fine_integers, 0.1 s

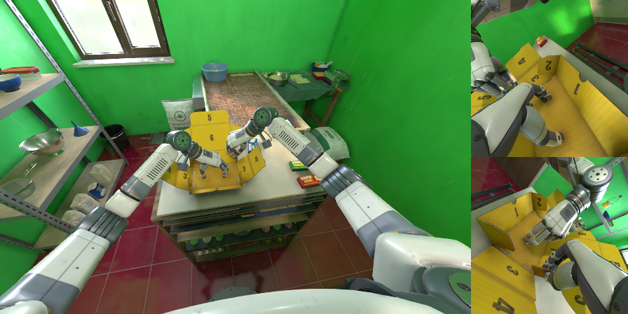R 620 -88 78, 20 0 -98, 0 100 0, 0, tips 12 38 124, 23 51 125, 5 51 124, -10 42 56, -22 41 51. L 555 17 28, 1 -1 -100, 2 100 -1, 72, tips 16 -2 124, 23 -89 125, 6 -90 125, -10 -40 65, -22 -39 58. Base. Head -9 46. Camera 126 -11 572, 69 -10 -72, -15 -99 0
62032,-8784,7842,1,29429,11,0,1237,3842,12370,2277,5084,12482,536,5126,12356,-1008,4233,5618,-2172,4149,5073,55549,1696,2841,271,31341,-103,7228,1557,-184,12396,2337,-8860,12510,638,-8963,12452,-992,-4035,6526,-2153,-3905,5824,0,0,0,-1486,8008

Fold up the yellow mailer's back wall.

59604,-8742,6546,-77,28473,62,8,1714,5847,11586,2085,4075,12107,544,4323,11985,-1018,4258,5589,-2117,4108,5152,55517,1955,1044,248,31433,258,7341,1507,-246,12504,2320,-9109,12525,613,-9139,12553,-995,-4039,6545,-2070,-3905,5752,1,1,2,-1465,8006
